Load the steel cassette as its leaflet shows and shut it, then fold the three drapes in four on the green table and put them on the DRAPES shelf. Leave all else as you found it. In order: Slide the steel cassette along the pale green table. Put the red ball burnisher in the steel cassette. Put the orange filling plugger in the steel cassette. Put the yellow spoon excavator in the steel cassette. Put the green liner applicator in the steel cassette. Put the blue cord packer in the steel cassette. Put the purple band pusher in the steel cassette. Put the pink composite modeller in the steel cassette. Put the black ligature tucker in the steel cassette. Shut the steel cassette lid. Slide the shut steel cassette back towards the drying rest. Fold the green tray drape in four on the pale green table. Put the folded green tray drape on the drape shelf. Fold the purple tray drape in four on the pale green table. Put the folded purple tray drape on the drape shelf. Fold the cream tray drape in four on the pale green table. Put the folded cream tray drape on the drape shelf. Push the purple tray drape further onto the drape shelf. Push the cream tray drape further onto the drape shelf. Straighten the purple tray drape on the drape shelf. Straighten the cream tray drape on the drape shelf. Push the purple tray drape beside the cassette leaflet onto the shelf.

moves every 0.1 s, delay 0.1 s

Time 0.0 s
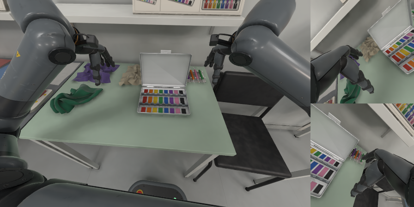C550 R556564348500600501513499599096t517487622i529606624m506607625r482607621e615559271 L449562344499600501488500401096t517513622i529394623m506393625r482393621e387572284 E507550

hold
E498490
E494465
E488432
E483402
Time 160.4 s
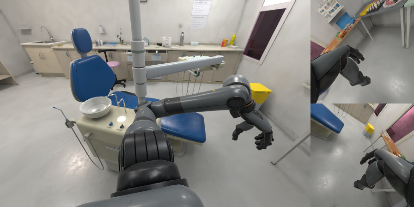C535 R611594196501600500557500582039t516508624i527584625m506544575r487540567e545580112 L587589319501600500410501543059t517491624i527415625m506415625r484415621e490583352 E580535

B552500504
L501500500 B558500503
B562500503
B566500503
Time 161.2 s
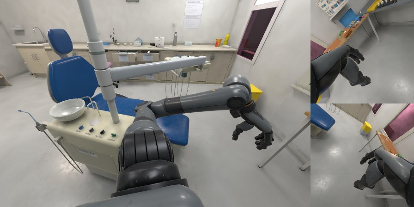C535 R610595196500600500557500582039t516508624i527584625m506544575r487540567e544580112 L587589319500600500410500543059t517491624i527415625m506415625r484415621e489583351 E580535

B558500500
B552500500
B545500500
B536501500
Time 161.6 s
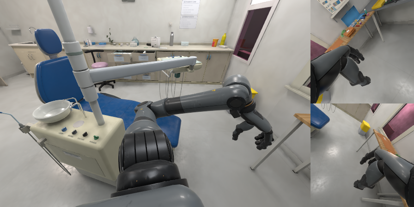C535 R610595196500600500557500582039t516508624i527584625m506544575r487540567e543580112 L587590319500600500410500543059t517491624i527415625m506415625r484415621e488583351 E580535

B527501500
B517500499
hold
B501500495
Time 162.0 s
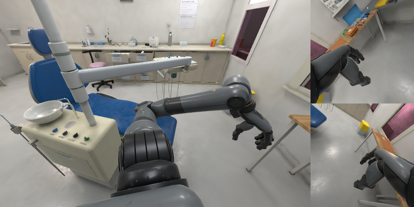C535 R610595196500600500557500582039t516508624i527584625m506544575r487540567e543580112 L587590319500600500410500543059t517491624i527415625m506415625r484415621e488582351 E580535

B499500490
B500500483
B500500477
R501501499 B500500472
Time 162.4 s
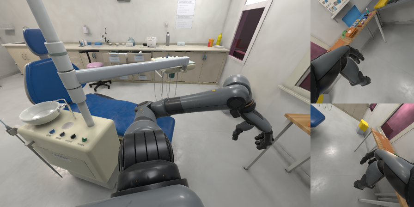C535 R611594196500600500557500582039t516508624i527584625m506544575r487540567e544580112 L587589319500600500410500543059t517491624i527415625m506415625r484415621e489583351 E580535

L500500499 B500500467
L500499499 B500500462
B500500456
B500500451
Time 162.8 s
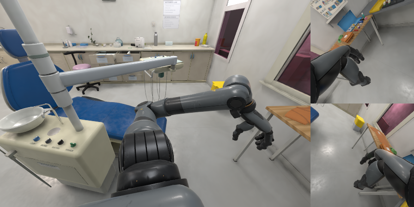C535 R611594196500600500557500582039t516508624i527584625m506544575r487540567e544580112 L587589318500600500410500543059t517491624i527415625m506415625r484415621e489583351 E580535

R500500499 B500500446
B500500442
L500500499500501500500 B500500438
R500500500500501500500 B499500434
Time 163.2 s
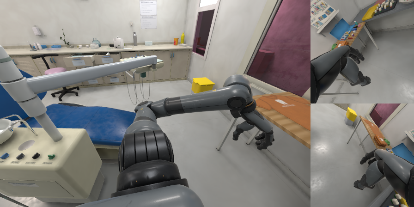C535 R610595196500600500557500582039t516508624i527584625m506544575r487540567e543580112 L587589318500600500410500543059t517491624i527415625m506415625r484415621e489582351 E580535

R500500500 B499500429
B500500426
B500500423
R500500499 B500500421
